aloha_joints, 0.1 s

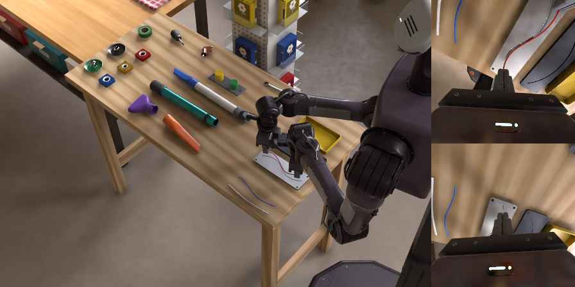R joints 17 -1 -12 70 -33 -86 32, 511 -105 901, 1 0 -100, 22 -97 0, 1. L joints 5 -4 -43 83 -8 -89 65, 368 -62 901, 0 0 -100, 24 -97 0, 1. Torso joints 933. Base. Camera -67 1042 2487, 36 -53 -77, -86 -51 -5
[0.079, -0.069, -0.744, 1.448, -0.142, -1.550, 1.131, 0.01, 0.292, -0.021, -0.207, 1.227, -0.583, -1.495, 0.560, 0.01, 0.933, 0.000, 0.000, 0.000]

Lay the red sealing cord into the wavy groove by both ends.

[0.082, -0.070, -0.744, 1.429, -0.136, -1.535, 1.135, 0.00, 0.300, -0.015, -0.216, 1.203, -0.571, -1.476, 0.563, 0.00, 0.933, 0.000, 0.000, 0.000]
